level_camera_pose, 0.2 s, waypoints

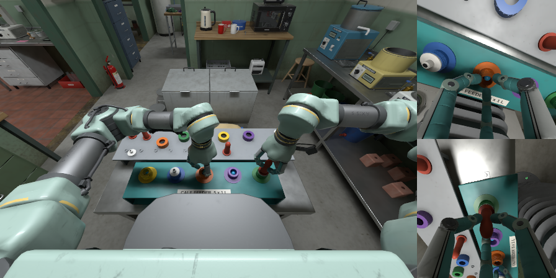R 212 447 249, 0 100 0, -65 0 -76, 18, tips 0 -17 146, 14 8 146, -15 8 146. L -21 475 257, 0 100 0, 62 0 79, 24, tips 0 21 146, 16 -10 146, -17 -10 146. Base. Head 0 50. Camera 619, 0 77 64, 100 0 0
R553612312500600500435500424018t500500500i500500500m500500500 L495619314500600500562500579024t500500500i500500500m500500500 B500500500 E500500

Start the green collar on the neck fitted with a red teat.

R553613312500600500435500424003t500507497i491496495m508494495 L490618325500600500511500599069t500525500i523487500m478487500
